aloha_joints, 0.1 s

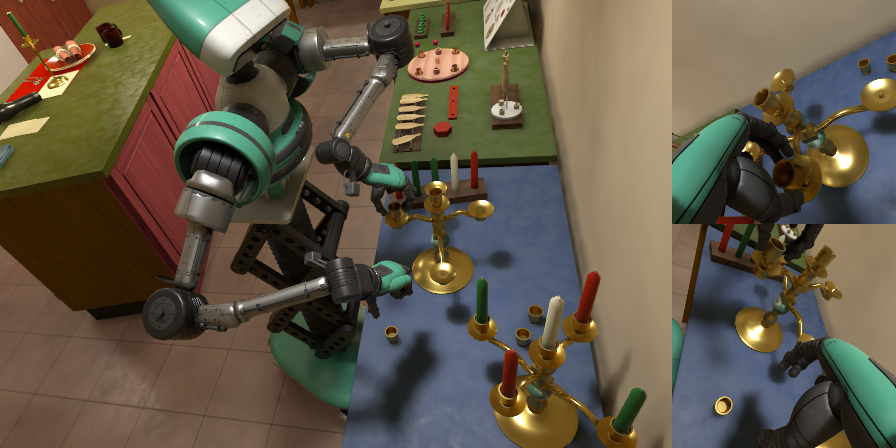R joints -29 56 28 125 88 -74 -47, 322 -311 207, 0 0 -100, 49 87 0, 70, tips 15 4 125, 24 89 126, 6 89 125, -10 40 66, -21 39 59. L joints 97 0 -102 114 63 -104 133, 316 -87 251, -1 2 -100, -94 -34 0, 36, tips 15 -21 124, 24 -72 125, 7 -72 125, -10 -41 66, -21 -39 60. Torso joints 342. Base. Camera 503 -861 1022, -29 65 -70, 96 20 -22
[1.685, 0.000, -1.785, 1.985, 1.099, -1.810, 2.316, 0.38, 0.015, -0.021, 0.124, 0.024, -0.072, 0.125, 0.007, -0.072, 0.125, -0.010, -0.041, 0.066, -0.021, -0.039, 0.060, -0.511, 0.970, 0.490, 2.184, 1.541, -1.290, -0.819, 0.72, 0.015, 0.004, 0.125, 0.024, 0.089, 0.126, 0.006, 0.089, 0.125, -0.010, 0.040, 0.066, -0.021, 0.039, 0.059, 0.342, 0.000, 0.000, 0.000]

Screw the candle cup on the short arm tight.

[1.686, 0.001, -1.787, 1.986, 1.096, -1.806, 2.308, 0.36, 0.015, -0.023, 0.124, 0.024, -0.070, 0.125, 0.007, -0.070, 0.125, -0.010, -0.041, 0.066, -0.021, -0.039, 0.059, -0.511, 0.969, 0.490, 2.183, 1.541, -1.290, -0.820, 0.72, 0.015, 0.004, 0.125, 0.024, 0.089, 0.125, 0.006, 0.089, 0.125, -0.010, 0.040, 0.066, -0.022, 0.039, 0.059, 0.342, 0.000, 0.000, 0.000]
